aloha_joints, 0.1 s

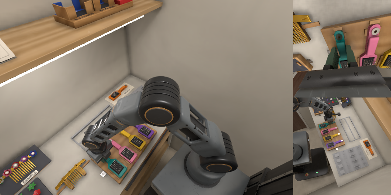R joints -37 36 106 0 37 27, 421 269 59, 1 1 -100, 17 -99 -1, 25. Torso joints 493. Base. Camera 89 321 759, 47 -49 -73, -71 -70 1
[-0.640, 0.624, 1.854, 0.003, 0.654, 0.464, 0.26, 0.493, 0.000, 0.000, 0.000]

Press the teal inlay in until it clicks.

[-0.640, 0.615, 1.853, 0.003, 0.666, 0.465, 0.09, 0.493, 0.000, 0.000, 0.000]
